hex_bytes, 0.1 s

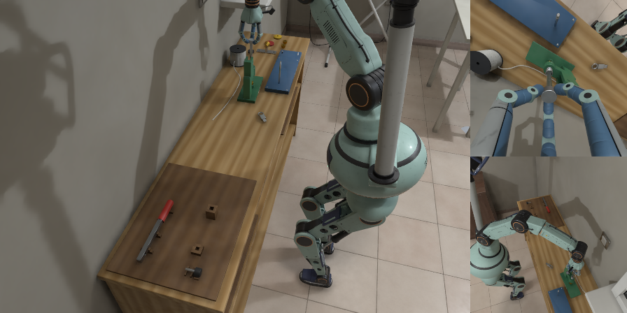R 55 761 1508, -1 100 1, -24 1 -97, 20, tips 0 -18 147, 17 9 147, -15 9 146. Base. Camera 1018, -1 70 72, 100 2 0

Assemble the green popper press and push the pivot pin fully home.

8007FF832800800800F63800800800800800800800800800800800800
